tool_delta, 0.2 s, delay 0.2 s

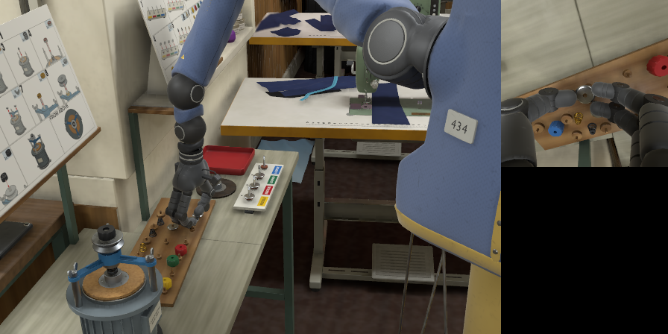R -186 894 1527, -6 100 5, -56 1 -83, 19, tips 0 -22 159, 15 19 160, -15 19 160. Base. Camera 936, -2 44 90, 100 4 0

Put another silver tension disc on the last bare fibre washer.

R512416484501500511496t500502499i500499499m500499499 B500500500
